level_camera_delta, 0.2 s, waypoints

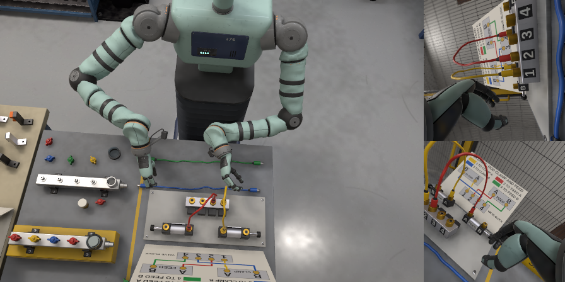R -129 1137 370, 21 97 -12, -1 -12 -99, 23, tips 13 22 104, 18 57 106, 3 57 105. L 172 1171 366, 71 46 -53, 31 47 83, 28, tips 12 -19 105, 18 -60 105, 3 -60 105. Base. Camera 2120, 6 91 41, 100 -6 0

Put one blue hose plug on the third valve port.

R490509502502497506499t500500500i500499500m500499500 L506502501499483505499t500500500i500500500 B500500500
